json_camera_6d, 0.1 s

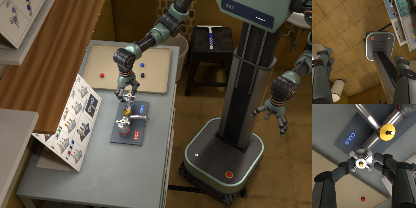R -130 -39 1730, 1 65 76, -78 48 -40, 41, tips 0 -29 145, 12 29 147, -12 29 147. L 486 84 1597, 0 64 77, -75 -51 42, 126, tips 0 75 145, 12 -74 147, -12 -74 147. Base. Camera 2244, -1 -65 -76
{"right": {"position": [-0.130, -0.039, 1.730], "rotation": [0.619, 0.589, -0.519, -0.785, 0.476, -0.397], "gripper": 0.041, "thumb": [0.000, -0.029, 0.145], "index": [0.012, 0.029, 0.147], "middle": [-0.012, 0.029, 0.147]}, "left": {"position": [0.486, 0.084, 1.597], "rotation": [-0.659, 0.580, -0.479, -0.752, -0.510, 0.417], "gripper": 0.126, "thumb": [0.000, 0.075, 0.145], "index": [0.012, -0.074, 0.147], "middle": [-0.012, -0.074, 0.147]}, "base": [0.000, 0.000, 0.000]}

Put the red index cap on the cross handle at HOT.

{"right": {"position": [-0.132, -0.049, 1.720], "rotation": [0.619, 0.589, -0.519, -0.785, 0.475, -0.397], "gripper": 0.034, "thumb": [0.000, -0.026, 0.144], "index": [0.012, 0.025, 0.146], "middle": [-0.012, 0.025, 0.146]}, "left": {"position": [0.486, 0.084, 1.597], "rotation": [-0.659, 0.580, -0.479, -0.752, -0.510, 0.417], "gripper": 0.126, "thumb": [0.000, 0.075, 0.145], "index": [0.012, -0.074, 0.147], "middle": [-0.012, -0.074, 0.147]}, "base": [0.000, 0.000, 0.000]}
